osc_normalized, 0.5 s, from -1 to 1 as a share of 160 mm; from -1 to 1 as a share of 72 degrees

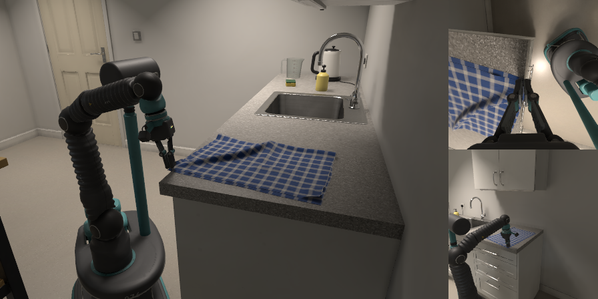R 330 199 935, 13 16 -98, -59 -78 -20, 2. Camera 1159 -19 1333, -83 40 -39, 44 90 -1

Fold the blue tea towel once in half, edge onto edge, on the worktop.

[0.010, -0.010, -0.015, 0.005, -0.001, -0.040, 0.66]
